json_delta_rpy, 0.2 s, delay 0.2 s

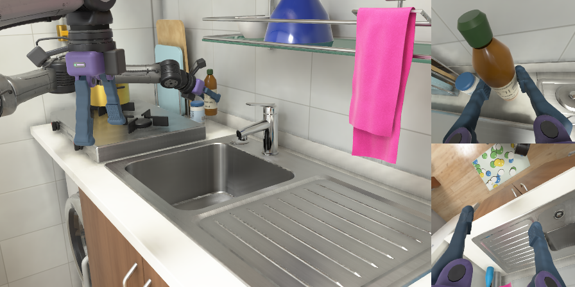R 436 88 256, 0 0 -100, 0 100 0, 100. L 437 907 133, 44 75 -49, 86 -51 0, 42. Camera 744 -507 435, -19 93 -31, 98 19 -3

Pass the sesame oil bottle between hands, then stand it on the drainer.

{"left": {"position": {"x": -0.5, "y": 0.2, "z": 1.6}, "grip": 0.38}}
